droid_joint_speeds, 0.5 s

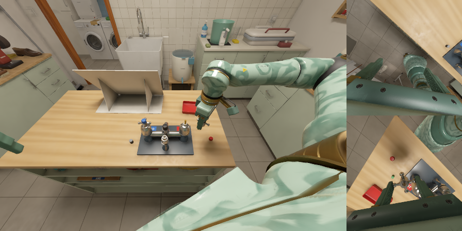R joints 99 72 -99 133 -125 102 3, 349 -291 152, 0 0 -100, -45 89 0, 57. L joints 102 63 -77 114 150 -133 102, 413 303 281, 0 0 -100, 0 -100 0, 110. Torso joints 354. Base. Head -27 48. Camera 130 -36 539, 59 -30 -75, -45 -89 0

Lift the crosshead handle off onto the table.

[-0.61, 0.21, -0.21, 0.23, -0.53, -0.50, 1.08, 0.57, 0.00, 0.00, 0.00, 0.00, 0.00, 0.00, 0.00, 0.00, 0.000, 0.000, 0.000, 0.000, 0.00, 0.00]
